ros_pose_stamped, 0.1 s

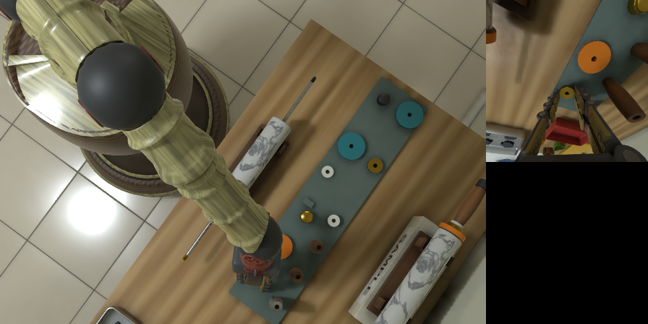R 556 -200 35, 17 -30 -94, 88 47 2, 33. Base. Camera 467 -99 1352, -6 7 -100, 83 56 -1
pose: {position: {x: 0.5560, y: -0.1996, z: 0.0348}, orientation: {x: 0.510, y: 0.842, z: -0.084, w: 0.154}}
gripper: {position: 0.0334}
base: {forward: 0.0000, left: 0.0000, turn_left: 0.000}

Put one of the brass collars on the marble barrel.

pose: {position: {x: 0.5539, y: -0.2004, z: 0.0331}, orientation: {x: 0.510, y: 0.842, z: -0.089, w: 0.150}}
gripper: {position: 0.0247}
base: {forward: 0.0000, left: -0.0001, turn_left: 0.000}
